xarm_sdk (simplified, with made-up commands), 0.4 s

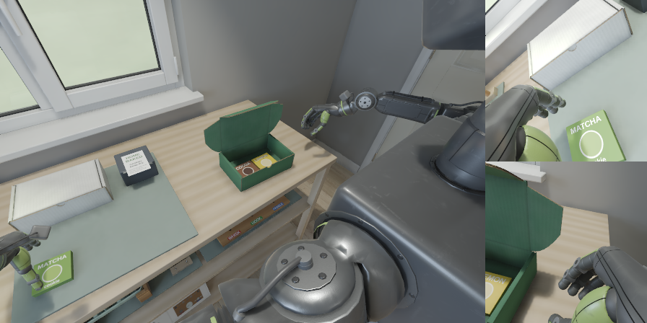R 466 -336 917, 10 49 -86, 99 -10 6, 31, tips 15 24 124, 21 70 125, 4 70 125, -13 70 122, -27 72 109. L 491 575 882, 0 0 -100, -100 -3 0, 96, tips 15 12 123, 21 -106 124, 4 -106 125, -13 -107 122, -28 -105 102. Base. Camera 30 326 1425, 58 -45 -68, -59 -80 2
right.set_servo_cartesian([465.5, -336.2, 916.8, 175.8, -29.9, 86.3])
right.set_gripper_position(278)
right.move_thumb(15.0, 23.6, 124.2)
right.move_index(20.7, 70.0, 125.4)
right.move_middle(3.8, 70.0, 125.1)
right.move_ring(-12.7, 70.3, 121.6)
right.move_little(-27.2, 72.1, 109.5)
left.set_servo_cartesian([491.2, 575.2, 881.7, -179.8, 0.0, -88.2])
left.set_gripper_position(850)
left.move_thumb(14.6, 12.1, 122.9)
left.move_index(21.3, -106.0, 124.1)
left.move_middle(3.9, -106.2, 125.4)
left.move_ring(-12.9, -107.2, 121.8)
left.move_little(-27.8, -104.6, 102.0)
base.move(0.0, 0.0, 0.0)

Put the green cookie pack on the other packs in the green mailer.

right.set_servo_cartesian([465.0, -336.4, 917.1, 175.8, -30.0, 86.3])
right.set_gripper_position(280)
right.move_thumb(14.9, 23.7, 124.2)
right.move_middle(3.7, 70.2, 125.1)
right.move_ring(-12.4, 70.9, 121.5)
right.move_little(-28.0, 71.4, 109.2)
left.set_servo_cartesian([497.6, 574.6, 855.3, -179.8, 0.1, -91.5])
left.move_thumb(14.6, 12.2, 122.9)
left.move_index(21.2, -105.4, 124.3)
left.move_middle(3.9, -105.9, 125.3)
left.move_ring(-12.9, -107.1, 121.9)
left.move_little(-27.8, -104.8, 102.2)
base.move(0.0, -0.1, 0.0)
